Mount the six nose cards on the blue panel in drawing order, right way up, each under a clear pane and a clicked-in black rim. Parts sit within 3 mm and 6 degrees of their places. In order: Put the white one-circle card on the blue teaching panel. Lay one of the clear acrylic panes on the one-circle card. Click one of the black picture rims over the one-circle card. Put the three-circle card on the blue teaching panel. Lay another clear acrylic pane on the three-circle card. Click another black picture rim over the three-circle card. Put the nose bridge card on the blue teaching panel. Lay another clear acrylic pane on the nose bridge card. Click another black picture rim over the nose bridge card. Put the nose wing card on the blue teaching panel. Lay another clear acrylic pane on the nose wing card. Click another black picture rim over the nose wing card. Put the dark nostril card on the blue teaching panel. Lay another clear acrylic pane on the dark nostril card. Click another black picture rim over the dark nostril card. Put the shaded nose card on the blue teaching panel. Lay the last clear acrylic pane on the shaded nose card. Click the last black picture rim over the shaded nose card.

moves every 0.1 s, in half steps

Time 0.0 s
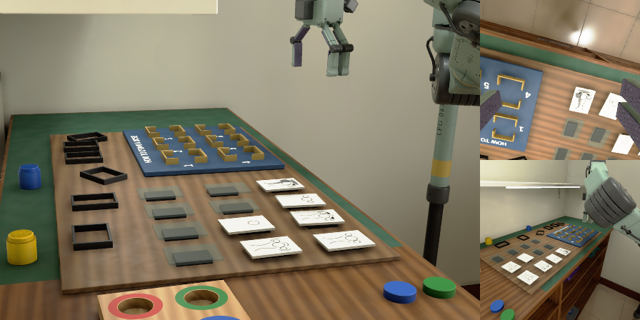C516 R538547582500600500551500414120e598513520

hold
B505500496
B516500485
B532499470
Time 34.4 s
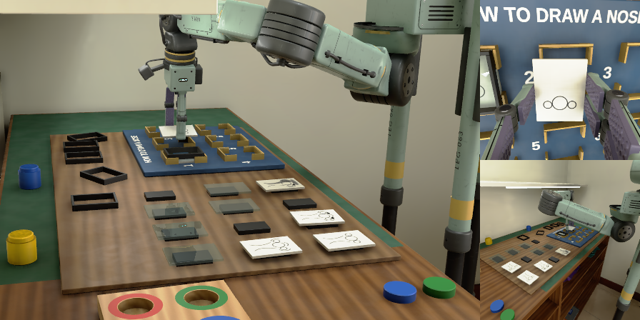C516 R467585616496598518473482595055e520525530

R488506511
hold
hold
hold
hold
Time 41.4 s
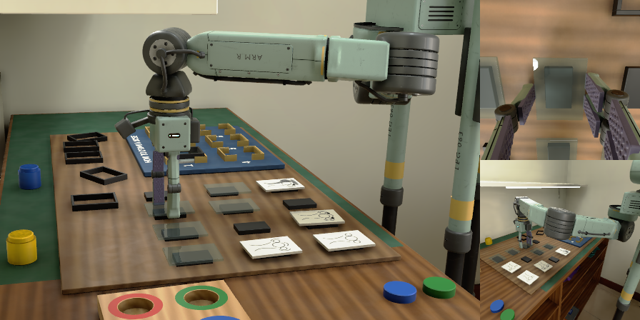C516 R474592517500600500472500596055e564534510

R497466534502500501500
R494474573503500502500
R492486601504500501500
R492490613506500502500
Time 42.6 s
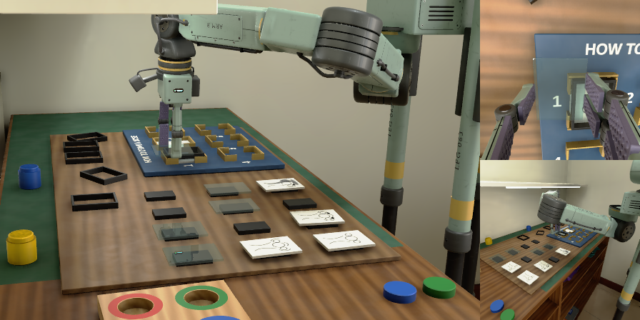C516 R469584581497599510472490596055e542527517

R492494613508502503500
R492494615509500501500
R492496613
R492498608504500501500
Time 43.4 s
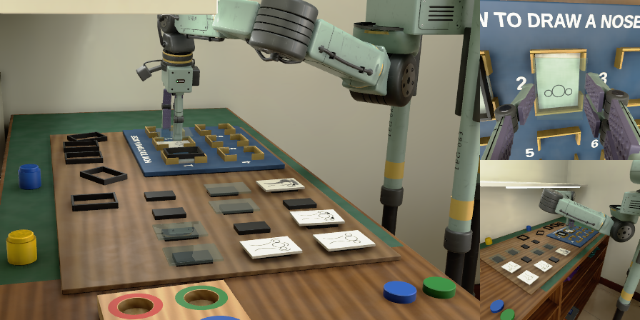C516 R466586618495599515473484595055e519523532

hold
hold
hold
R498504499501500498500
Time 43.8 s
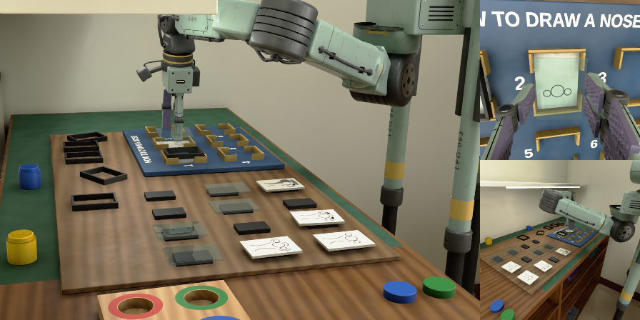C516 R466586618495599516473483595055e519523532

R497510498499500497500
R498516499
R498518499
R500514500
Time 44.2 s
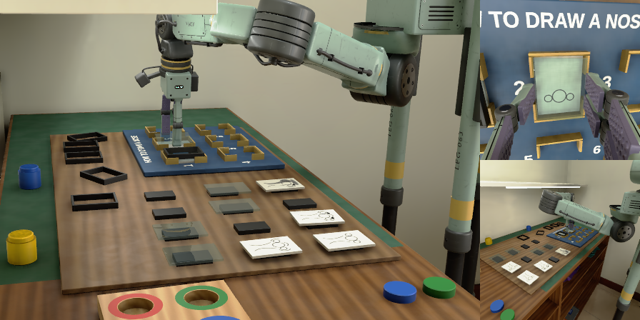C516 R466589618496599516473484595055e518524532

R500510500
hold
hold
hold
R501500498500500500515
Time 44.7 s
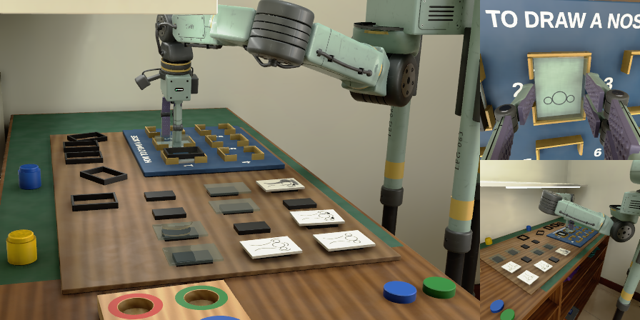C516 R466590618496599516473484595055e518525532

hold
hold
R500500500
hold
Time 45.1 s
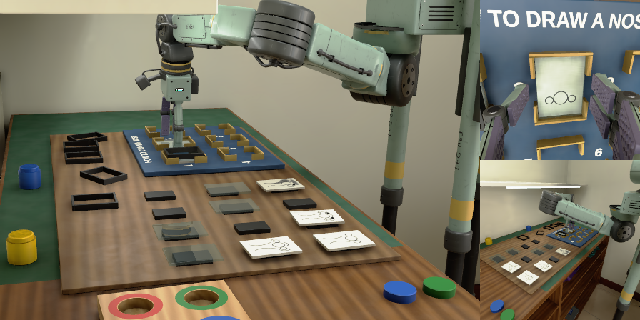C516 R466590617496599516473484595070e518525532

hold
R500496500
R496482499
R487468494497500501500e498496503
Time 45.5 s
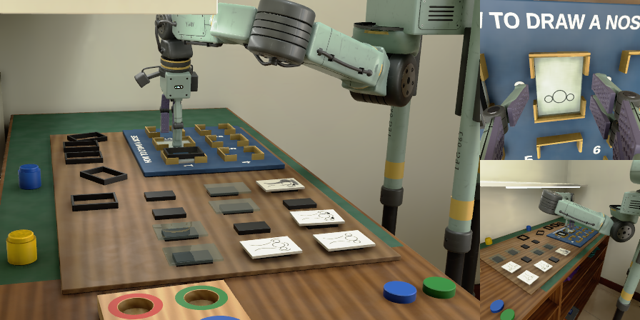C516 R465587617496599516473484595070e518524532

R458476479494500498500e487498513
R425494464492500497500
R408508455489500498500
R404512453489500498500
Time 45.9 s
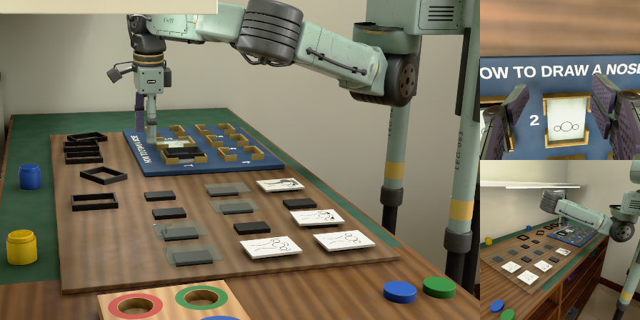C516 R450586610498600509473490596070e513525536

R400514452489500498500
R401516453488500499500
R406512454488500499500
R408506455489500498500
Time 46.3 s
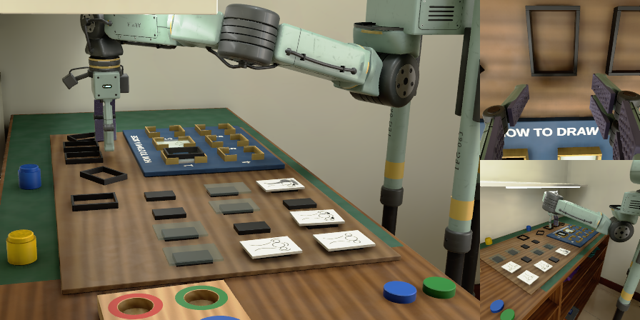C516 R430589600500600502472498596070e505528545

R425504464
R449502475496498502500
R476500486
R491500496
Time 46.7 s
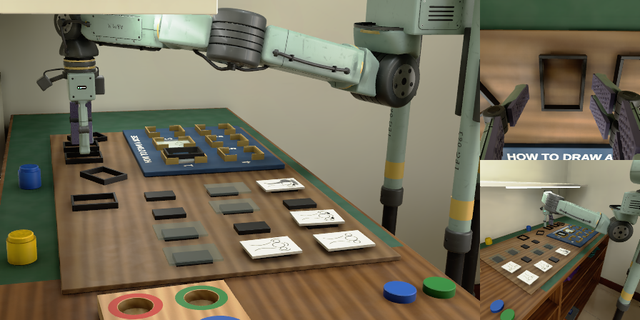C516 R421589595501600500472500596070e500530552

hold
R500500500
R500500500
R501508503500502500500
R500518507
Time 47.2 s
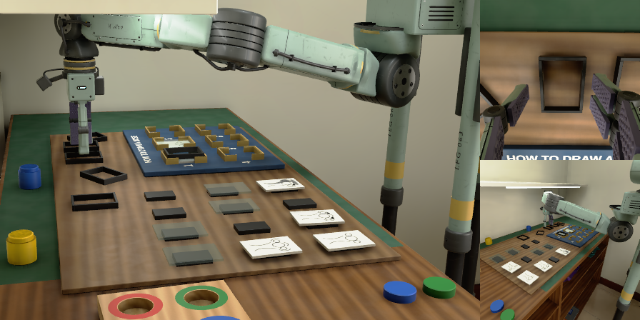C516 R420590595500600500472500596070e499530552

R499522504
R499518502
R500510500
hold
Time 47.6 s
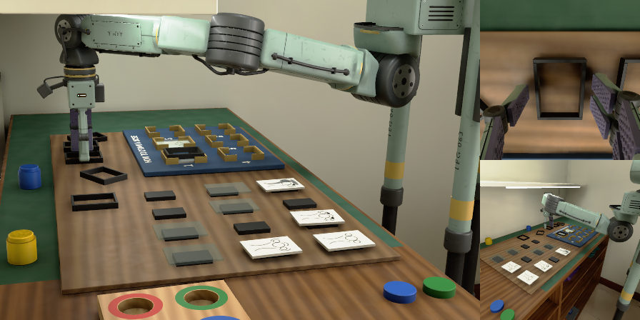C516 R420593596500600500473500596070e499532552

hold
R500500500502500501476
hold
hold
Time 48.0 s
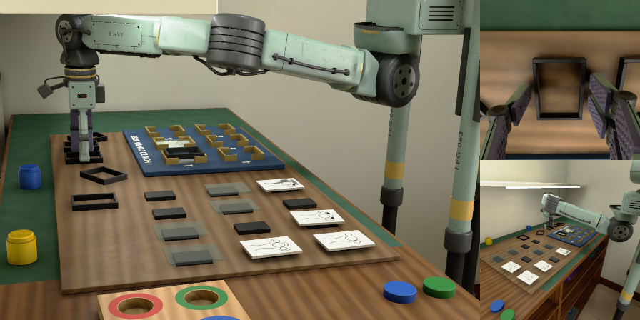C516 R420593596500600501473499596062e499532551

hold
hold
hold
hold
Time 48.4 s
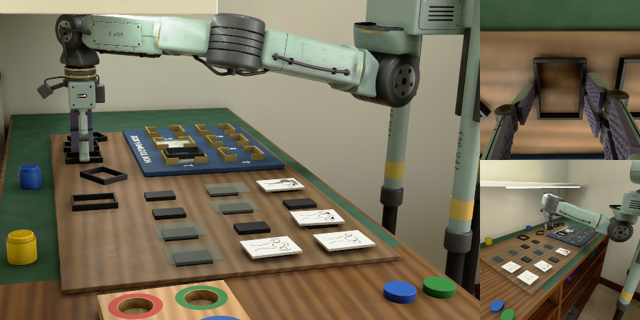C516 R420593596500600501473499596055e499532551

hold
R500498500
R503482502
R513468506499500502500
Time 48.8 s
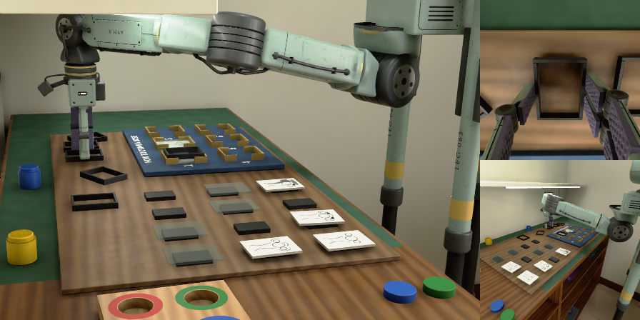C516 R421591596500600500473499596055e499531551

R544468520
R575480536
R591490544
R597494549
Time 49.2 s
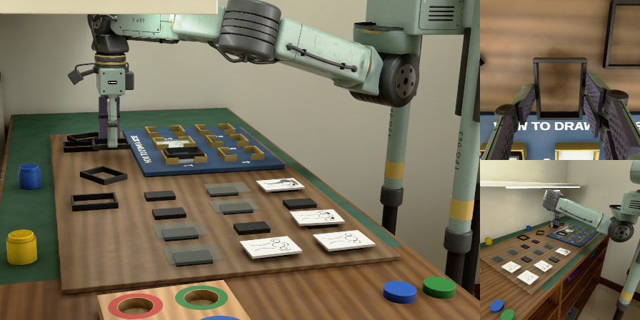C516 R436587604498600500473500596055e505525546

R597492549
R599492550
R594490546e514502483
R591492544e507520483
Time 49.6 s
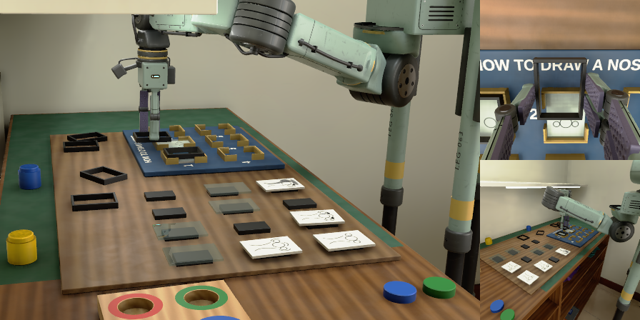C516 R456585614498600500473500596055e510522541

R571498534e502516489
R551504525
R527504513
hold
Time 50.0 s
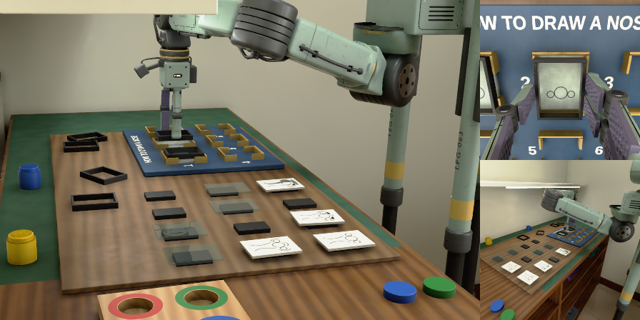C516 R466585618499600500472500596055e511523540

hold
hold
R499502502501500498500
R499506502499500497500
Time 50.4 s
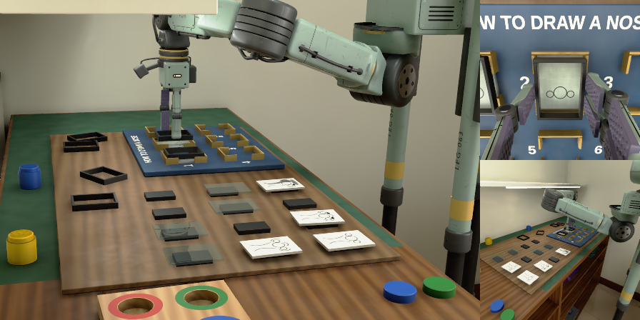C516 R465586618500600500472500596055e511524540

R499510502
R499512502
R500516500
R500518500
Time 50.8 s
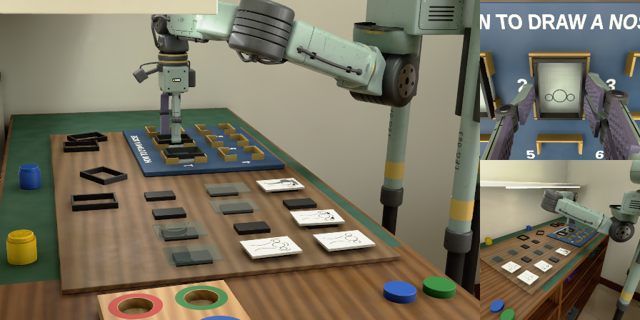C516 R465588619500600500472500596055e510524540

R500522500
R500532500
R500532500
hold
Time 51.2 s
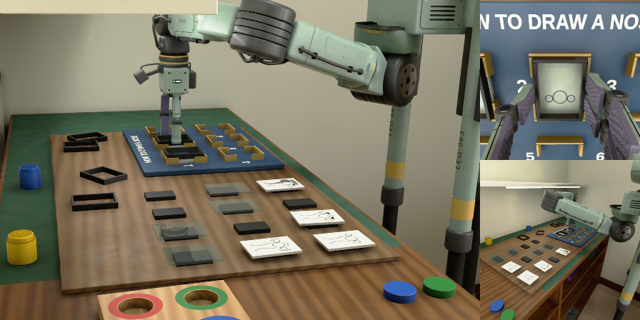C516 R465589618499600500472500596055e510525540

R500528500
hold
R500526500
R500512500
R500498500499500497500
R499496502
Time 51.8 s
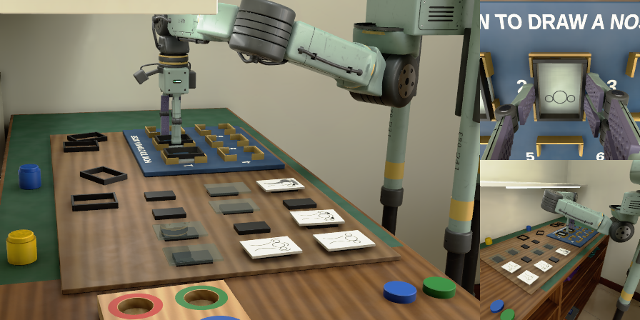C516 R465589618500600500472500596055e510525540

hold
hold
R499496502499500497515
hold
hold
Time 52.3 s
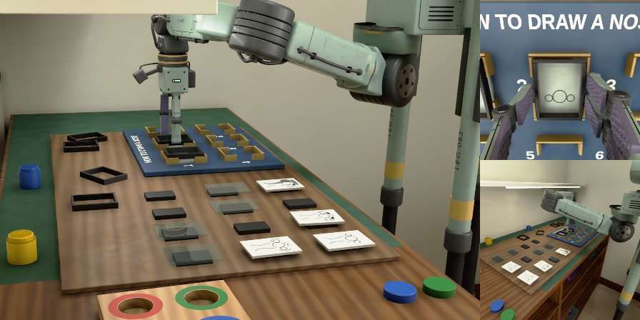C516 R465588619501600500472500596062e510525540

hold
hold
hold
R503490495
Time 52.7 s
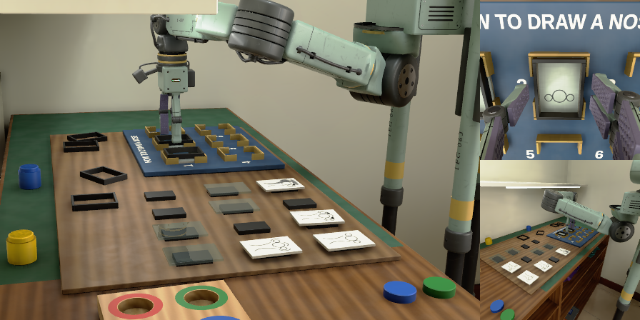C516 R465588619501600500472500596070e510524540

R506474487
R518470466
R538478436
R552490412500498500500
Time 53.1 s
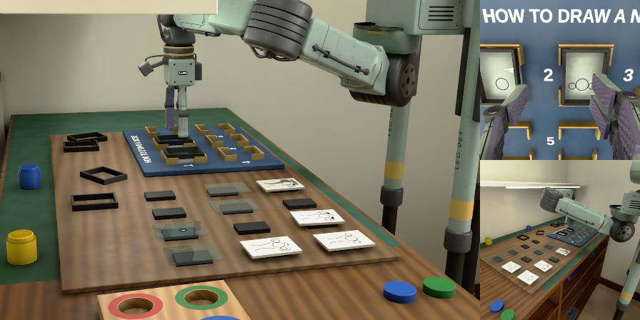C516 R471583609501600500472500596070e517522535

R557496404
R559500402
R557502401e600520437
R558502399e607524442
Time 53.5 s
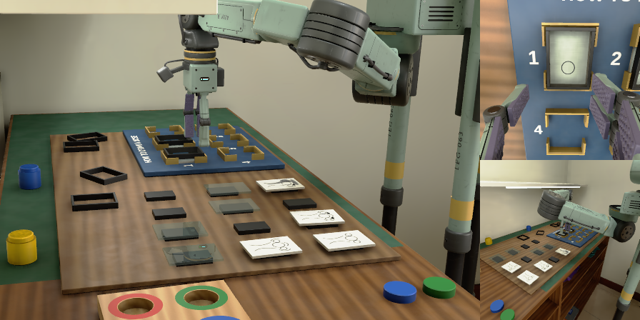C516 R483583588500600500472500596070e537524520

R560500400499498497500e610522451
R560500400e614522459
R560500400e616526467
R558500399
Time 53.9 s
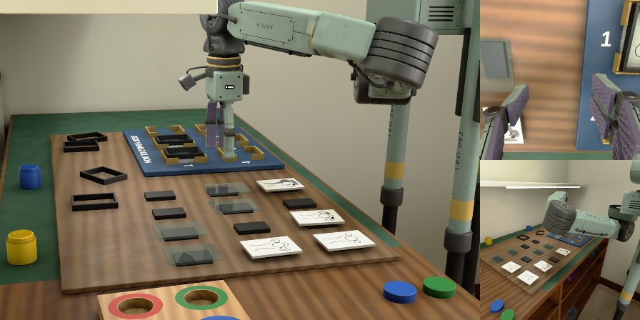C516 R496582567501600501471500596070e562530511

R557500401498498499500
R557500401
R557500404
R557500401e610496516
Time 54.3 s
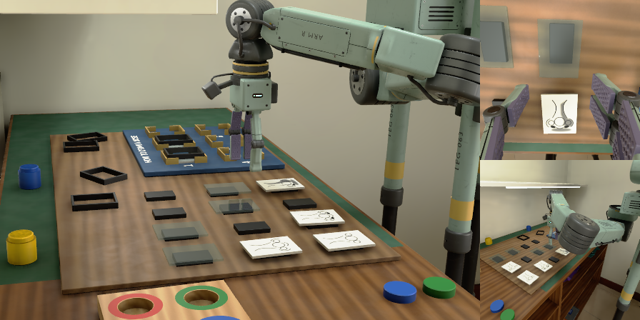C516 R508582547501600501470500595070e586535509

R557500401e604486524
R558498399498498499500e593504524
R558500399e585500528
R560500400e579486534
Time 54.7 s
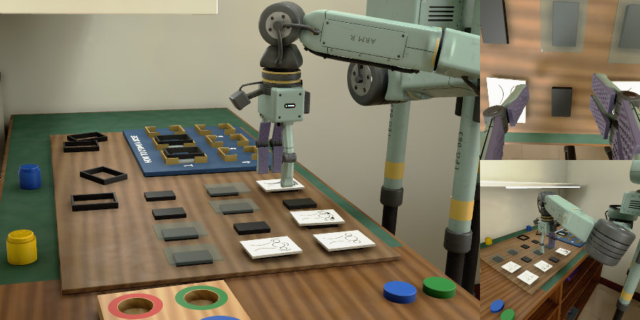C516 R520582526501600501469500595070e607535515

R557500404e564490531
R557498401
R557500401500498500500
R555506404
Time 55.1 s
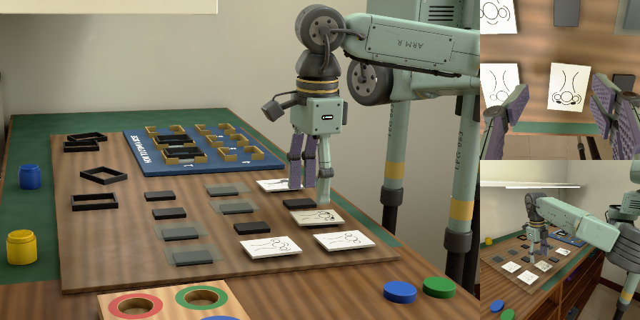C516 R533582505501600501468499595070e619535521

R554516409
R546526420
R533530443
R516524470
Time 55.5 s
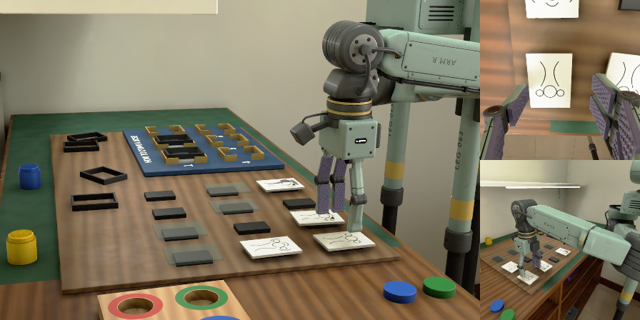C516 R541587490501600501468499595070e624539523

R505512489
hold
hold
hold
hold
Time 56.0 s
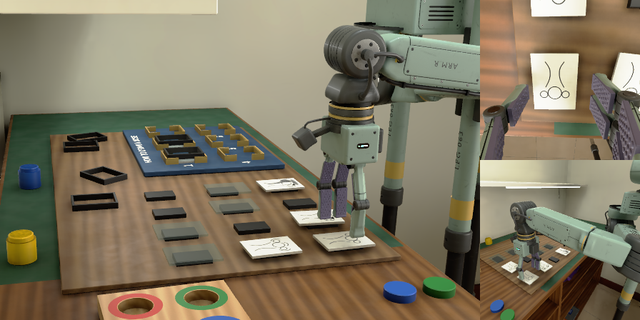C516 R542588490501600500468500595070e624540523

hold
R499500502
hold
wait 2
R500512493
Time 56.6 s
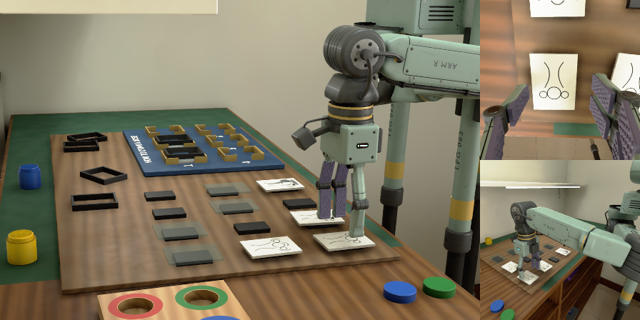C516 R542588490501600500468500595070e624540523

R502522487499500502500
R501526488
R501522496
R500514500
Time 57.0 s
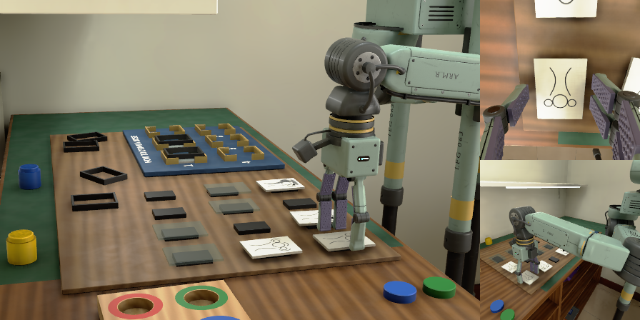C516 R542593488500600500468500595070e624543523

hold
hold
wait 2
R500500500500502500482
hold
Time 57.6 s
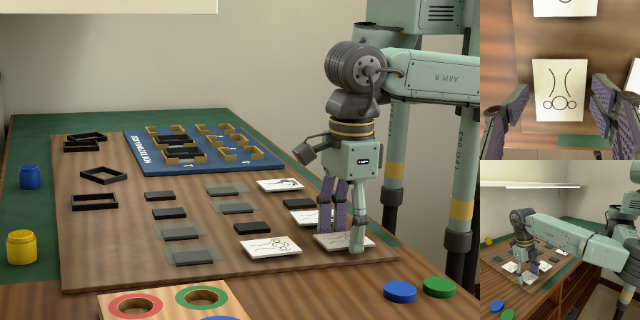C516 R542593488500600500469500595068e624543523

hold
hold
hold
hold
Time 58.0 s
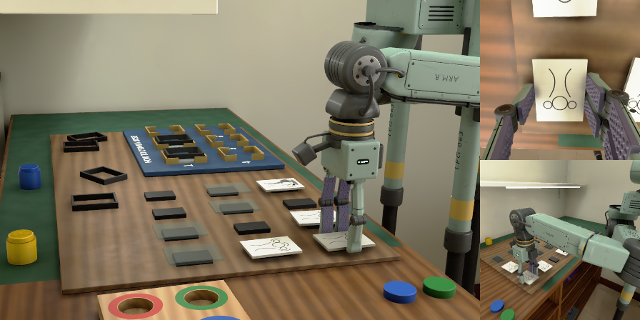C516 R542593488500600500469500595055e624543523

hold
R500500500500500500494
R500496500
R500480500
R497462505
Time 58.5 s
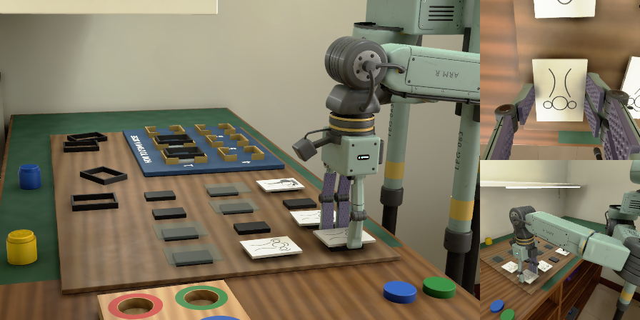C516 R542591488500600500469500595055e624542523

R484450528
R470450555503500499500e486452500
R458468580e484446502
R452490593504500501500e482462498
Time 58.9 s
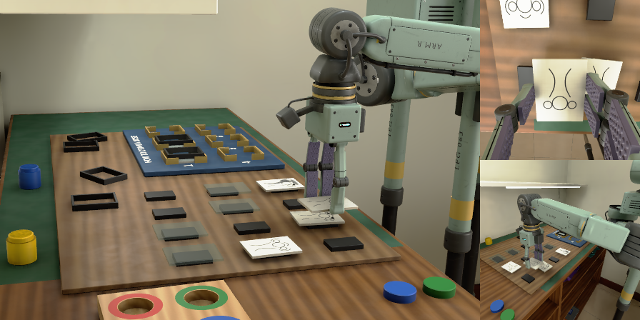C516 R535583501500600500469500595055e622533523

R448500600
R446500601506500502500
R448500600
R448500600505502503500
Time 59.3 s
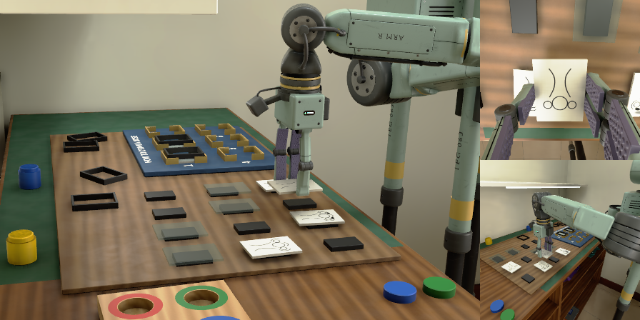C516 R524583522500600503469497595055e615529520

R448500600505502503500
R448502600e439500473
R449502598504500501500e430502472
R446500601506500502500
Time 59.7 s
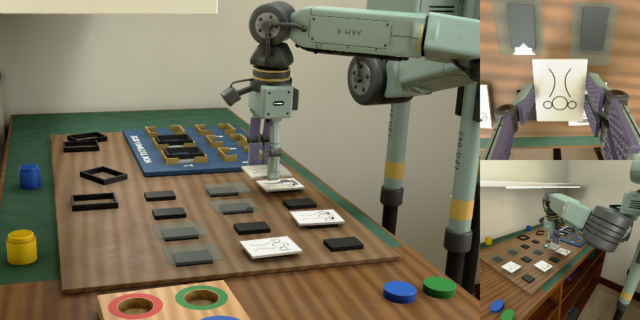C516 R513583543499600506470494595055e603528515

R446500599506500502500
R449500598
R450500596503502502500
R449500598505502503500
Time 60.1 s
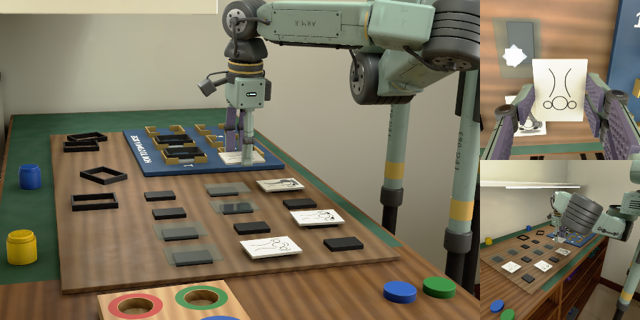C516 R502583563498600508471492595055e583522513

R447500597506502502500e396488500
R446500599506500502500e388500505
R446500599e387504511
R449500598503500502500e382522515
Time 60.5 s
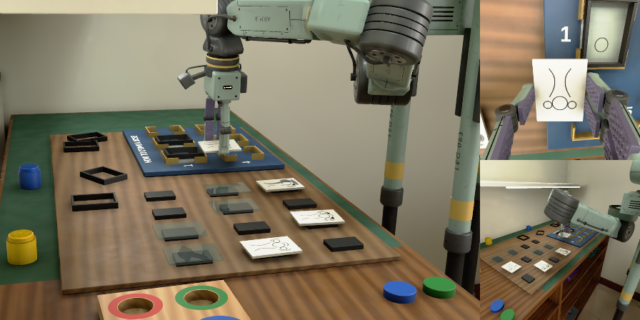C516 R491583584497599511471489595055e560521514

R448500600505502503500e382518525
R448500600e389504536
R448500595503500502500e401490547
R446500601506500502500
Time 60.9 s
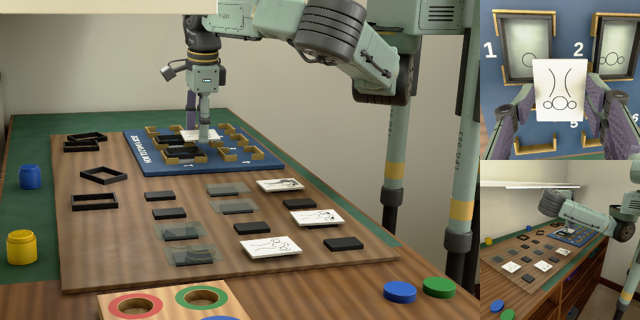C516 R480583605497599513472486595055e536522521

R446500599
R447500597505500503500
R448500600e417502567
R447500597505502503500e414530567
